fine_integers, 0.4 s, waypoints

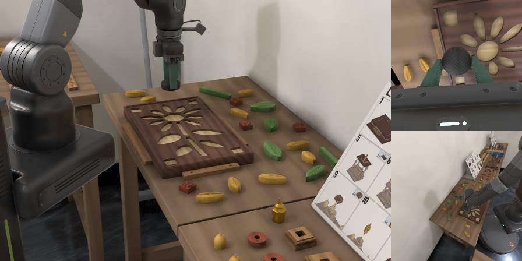R 448 -109 103, 1 0 -100, -68 -74 -1, 53. Camera -822 -928 679, 78 45 -44, 50 -86 0
44830,-10886,10276,-29234,11368,-73,5320

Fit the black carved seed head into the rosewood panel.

38805,-15661,7314,-29491,10836,-42,4736
